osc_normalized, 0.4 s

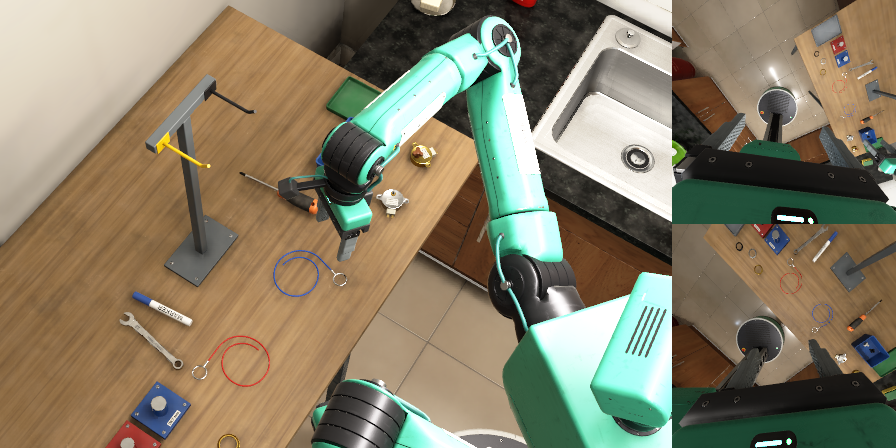R 350 -432 478, 11 8 -99, 9 -99 -7, 71. L 502 -8 739, 0 0 -100, 0 -100 0, 110. Camera 650 188 1781, -21 -43 -88, -94 33 6

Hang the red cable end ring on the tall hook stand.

[0.178, -0.070, -0.556, 0.038, -0.062, 0.043, -0.04, -0.001, 0.004, 0.001, 0.000, 0.000, 0.000, -1.00]
